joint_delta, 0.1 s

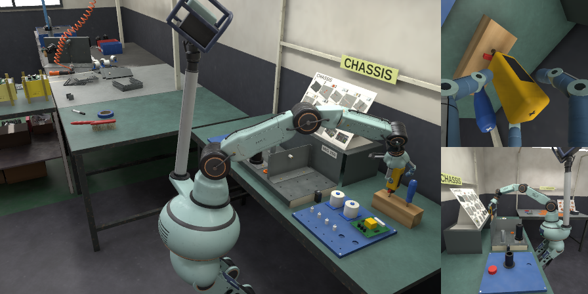R joints 28 48 50 29 55 -52, 685 -271 176, 46 14 -88, 86 18 48, 66, tips 0 -41 147, 35 21 147, -35 21 146. Torso joints 251. Base. Camera -565 -1111 961, 40 80 -45, 90 -45 0

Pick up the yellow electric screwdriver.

R499500502501497499501i500500499m500500500 B500500500
